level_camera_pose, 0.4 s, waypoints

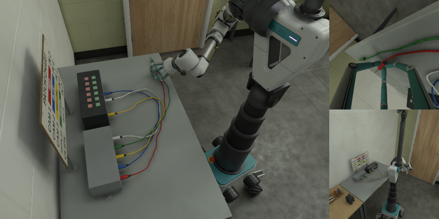R -22 898 1007, -54 71 46, -65 0 -76, 8, tips 0 -16 199, 5 5 198, -7 4 198. Base. Camera 920, 3 77 64, 100 -4 0
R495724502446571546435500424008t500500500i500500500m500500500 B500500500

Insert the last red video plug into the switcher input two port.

R494723501446571545436500423000t499523492i497485496m509486494
